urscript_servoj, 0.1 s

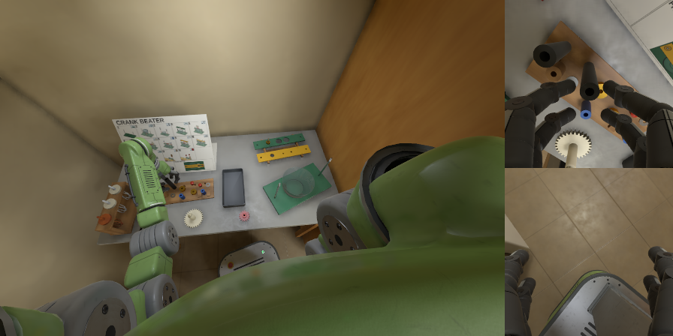R joints 0 -13 -13 20 134 26 82, -171 -260 566, -40 -25 -88, -64 76 8, 126, tips 18 -74 147, 18 74 147, -18 74 147, -18 -74 147. L joints 4 3 43 60 131 133 -115, 536 227 950, 0 -1 -100, 48 -88 1, 29, tips 19 22 146, 18 -22 147, -18 -23 147, -18 23 147. Torso joints 831. Base. Head -20 60. Camera 94 -22 1661, 47 -17 -87, -34 -94 0
servoj([0.0003, -0.2265, -0.2297, 0.3414, 2.3309, 0.4619, 1.4392]) # right
rq_move(0) # right
set_thumb([0.018, -0.074, 0.147]) # right
set_index([0.018, 0.074, 0.147]) # right
set_middle([-0.018, 0.074, 0.147]) # right
set_ring([-0.018, -0.074, 0.147]) # right
servoj([0.0695, 0.0474, 0.7428, 1.0482, 2.2930, 2.3256, -1.9990]) # left
rq_move(196) # left
set_thumb([0.019, 0.022, 0.146]) # left
set_index([0.018, -0.022, 0.147]) # left
set_middle([-0.018, -0.023, 0.147]) # left
set_ring([-0.018, 0.023, 0.147]) # left
set_torso([0.831])
set_base([0.000, 0.000, 0.0000])
set_head([-0.3483, 1.0483])

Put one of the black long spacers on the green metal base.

servoj([0.0003, -0.2285, -0.2260, 0.3396, 2.3304, 0.4615, 1.4400]) # right
servoj([0.0639, 0.0463, 0.7358, 1.0525, 2.2937, 2.3132, -1.9888]) # left
rq_move(195) # left
set_thumb([0.019, 0.023, 0.146]) # left
set_index([0.018, -0.023, 0.147]) # left
